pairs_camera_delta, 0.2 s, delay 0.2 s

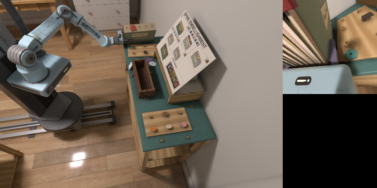R -92 -437 1262, 98 -14 13, 17 96 -24, 68. Base. Camera 1670, 4 -55 -83

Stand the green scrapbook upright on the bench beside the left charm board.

position x=-2 y=-10 z=+2 rotation rx=-8.6 ry=+2.6 rz=-1.8 grip=-9 | base forward=+0 left=+0 turn_left=+0.0
